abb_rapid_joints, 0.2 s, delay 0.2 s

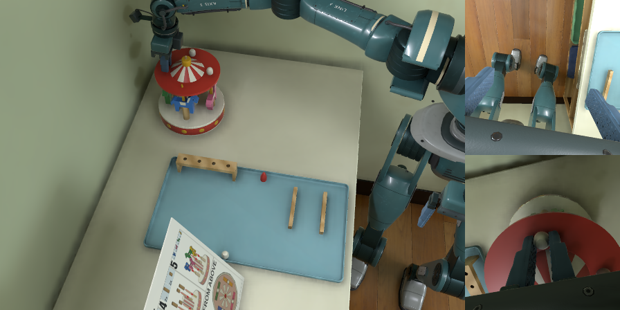R joints 85 107 -96 42 -82 79 11, 85 -831 965, 3 -10 -100, -97 -24 0, 17. L joints 100 8 -86 102 -79 93 -85, 349 -47 1060, 0 0 -100, 0 -100 0, 110. Torso joints 421. Base. Camera 877 -272 1870, -53 -24 -82, -40 91 -1
T_ROB_R: MoveAbsJ [85.1,107.5,-95.8,42.1,-82.1,78.5,10.6], vmax, fine, tool0;
T_ROB_R: g_MoveTo 16.8;
T_ROB_L: MoveAbsJ [99.7,8.2,-86.2,102.4,-79.5,92.9,-85.2], vmax, fine, tool0;
T_ROB_L: g_MoveTo 110.0;
Set_torso [420.5];
Set_base [0.0,0.0,0.0];

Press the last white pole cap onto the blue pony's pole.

T_ROB_R: g_MoveTo 30.2;
Set_base [0.0,-0.1,0.0];
